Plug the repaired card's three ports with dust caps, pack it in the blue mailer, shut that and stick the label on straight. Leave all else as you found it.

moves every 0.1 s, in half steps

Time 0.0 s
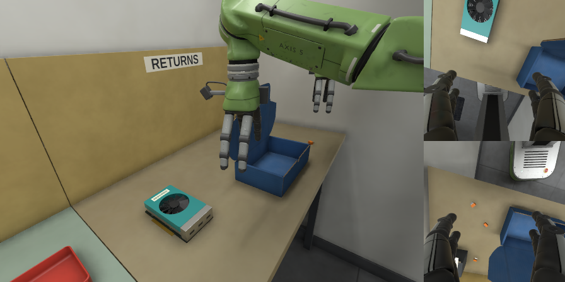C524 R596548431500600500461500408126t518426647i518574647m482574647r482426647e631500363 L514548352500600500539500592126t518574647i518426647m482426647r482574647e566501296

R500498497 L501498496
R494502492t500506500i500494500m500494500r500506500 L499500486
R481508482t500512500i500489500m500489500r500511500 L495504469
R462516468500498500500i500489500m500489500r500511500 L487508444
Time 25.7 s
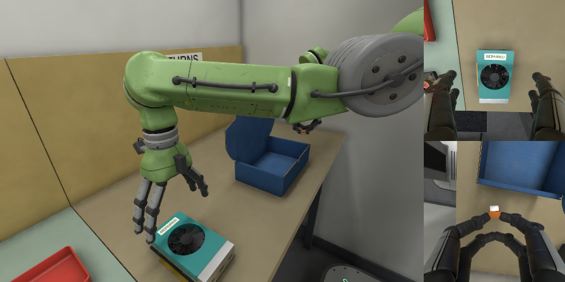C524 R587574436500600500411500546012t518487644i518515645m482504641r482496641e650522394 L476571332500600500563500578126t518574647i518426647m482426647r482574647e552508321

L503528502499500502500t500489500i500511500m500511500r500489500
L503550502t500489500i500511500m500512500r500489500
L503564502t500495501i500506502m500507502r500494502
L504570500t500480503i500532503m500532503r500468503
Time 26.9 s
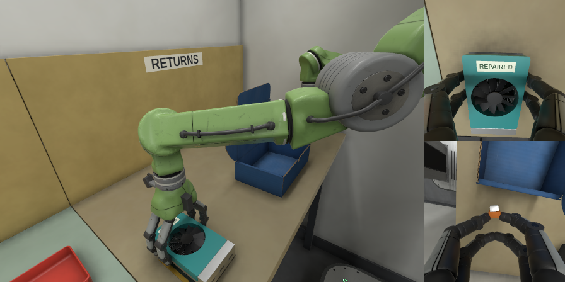C524 R587574436500600500411500546012t518487644i518515645m482504641r482496641e650522394 L476592332500600500563500578091t518555647i518448647m482448647r482555647e551513321

Lt500490500i500518500m500519500r500481500
Lt500489500i500519499m500521499r500479499
Lt500488500i500521499m500522499r500478499
Lt500487500i500522499m500524499r500476499
Lt500485500i500523499m500525499r500474499
Lt500484500i500524499m500526498r500472499
Lt500483500i500526498m500527498r500471499
Lt500482500i500527498m500529497r500469498
Lt500481500i500529498m500530497r500468498
Lt500480500i500530498m500532497r500466498
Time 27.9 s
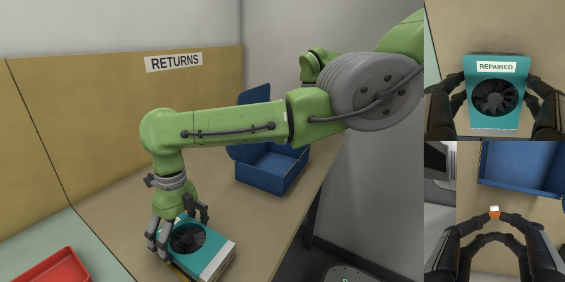C524 R587574436500600500411500546012t518487644i518515645m482504641r482496641e650522394 L477592333500600500563501578090t518555647i518449647m482449646r482555647e551513321

Lt500479499i500532497m500533496r500465497
Lt500477499i500533496m500534496r500463497
L501496498t500476499i500534496m500536495r500462496
Lt500475499i500536495m500537495r500460496
Lt500474499i500537495m500539494r500459495
Lt500473498i500539494m500540493r500458494
Lt500472498i500540494m500541493r500456494
L503490499t500471498i500541493m500543492r500455493
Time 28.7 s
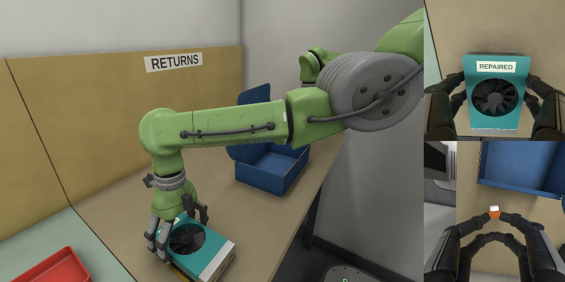C524 R587574436500600500411500546012t518487644i518515645m482504641r482496641e650522394 L476592332500600500563500578089t518555647i518449647m482449646r482554647e551513321

L503480499t500470498i500543493m500544492r500454493
L511464502i500544492m500546491r500452492
L526448504t500468497i500546491m500547490r500451491
L548436505i500547490m500548489r500450490
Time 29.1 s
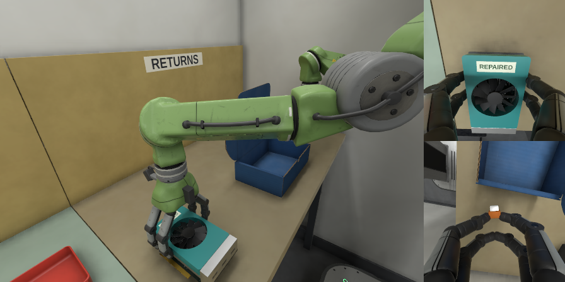C524 R587574436500600500411500546012t518487644i518515645m482504641r482496641e650522394 L478586332499600500563500578089t518554647i518449647m482449646r482554647e555513321

L571432510t500466497i500548490m500550489r500448490
L587436515t500465496i500550489m500551488r500447489
L592444522i500551488m500552487r500446488
L591458538499498497500t500463495i500552487m500553486r500445487
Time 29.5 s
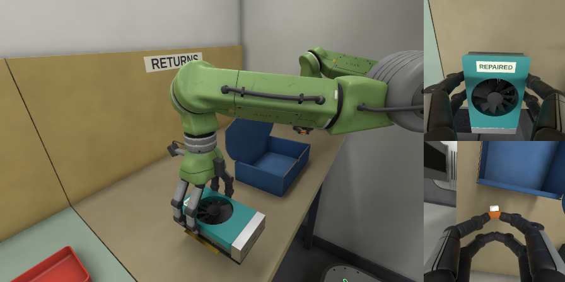C524 R587574436500600500411500546012t518487644i518515645m482504641r482496641e650522394 L494574335499600500563501578089t518554647i518449647m482449646r482554647e571514319

L588474555499496497500i500553486m500554485r500444486
L585488568499486497500t500462495i500555486m500556485r500442486
L584494574501470498500t500461494i500556485m500557484r500441485
L586494575501452498500t500462495i500554486m500555485r500443486
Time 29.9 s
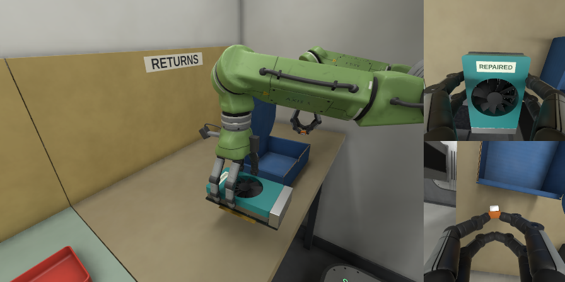C524 R587574436500600500411500546012t518487644i518515645m482504641r482496641e650522394 L512570349499600500554501584089t518554647i518449647m482449646r482554647e583515318

L589494574501436498500t500463495i500553487m500554486r500445487
L589494574501428498500t500464496i500551488m500552487r500446488
L588494576501428498500t500465496i500550489m500551488r500448489
L586494575501428498500t500466497i500549490m500550489r500449490
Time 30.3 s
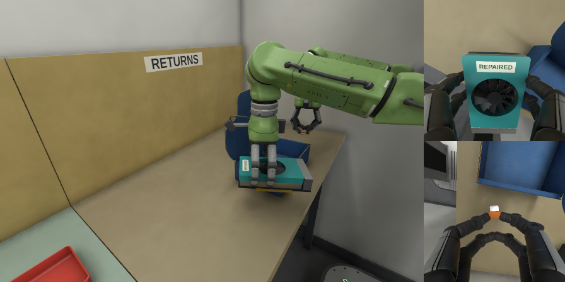C524 R587574436500600500411500546012t518487644i518515645m482504641r482496641e650522394 L529570364498600499508501600089t518554647i518449647m482449646r482554647e590517316

L585494576502428497500t500467497i500548490m500549489
L585494576502426497500
L586492575503426499500
L586492575503428499500
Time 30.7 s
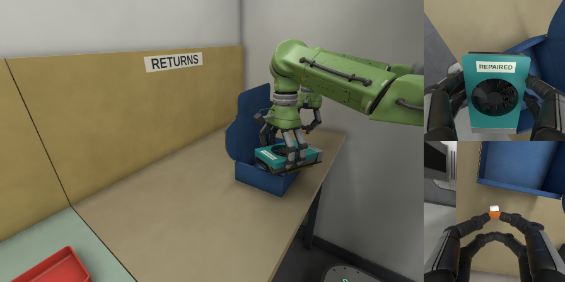C524 R587574437500600500411500546012t518487644i518515645m482504641r482496641e650522394 L547569380498600499456500590089t518554647i518449647m482449646r482554647e590519317

L588494576504428498500
L582496573502430497500
L575500566502436497500
L558510551501450498500
